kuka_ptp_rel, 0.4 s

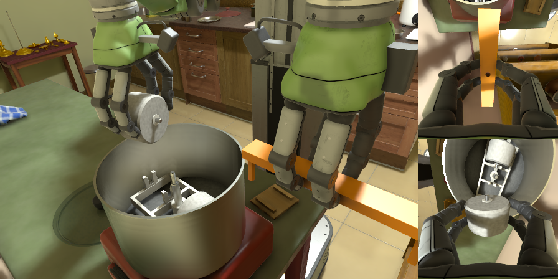R joints -26 24 60 34 104 165 120, 554 35 325, -1 -1 -100, 98 18 -1, 72, tips 18 -45 147, 18 43 147, -18 43 146, -18 -45 146. L joints 15 16 82 16 117 151 95, 567 331 337, 0 0 -100, -99 13 0, 21, tips 18 18 146, 18 -19 146, -18 -19 146, -18 18 146. Torso joints 817. Base. Camera 801 393 535, -63 -56 -54, -61 78 -10

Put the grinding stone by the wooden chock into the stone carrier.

R: PTP_REL {A1 0.29, A2 1.91, A3 -17.79, A4 15.47, A5 2.06, A6 -2.13, A7 16.34}
R: GRIP(57.5)
L: PTP_REL {A1 0.01, A2 0.11, A3 -0.16, A4 0.01, A5 0.04, A6 -0.05, A7 0.03}
L: GRIP(6.6)
